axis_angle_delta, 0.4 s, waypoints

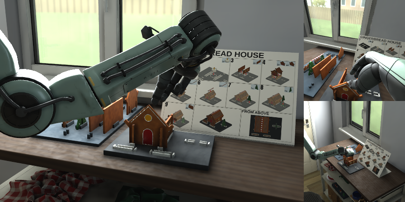R 544 -305 156, 14 47 -87, 99 -7 13, 16, tips 19 38 149, 31 74 150, 8 74 150, -13 49 80. Base. Camera -195 -501 351, 93 27 -26, 28 -96 2

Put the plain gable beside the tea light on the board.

position: 7.4 4.8 1.4; rotation: -0.59 -0.12 0.79 28.2; gripper: 1.7; thumb: 0.0 0.0 0.0; index: 0.1 0.0 0.0; middle: 0.0 0.0 0.0; ring: -0.1 0.0 -0.1
base: 0.0 0.0 0.0
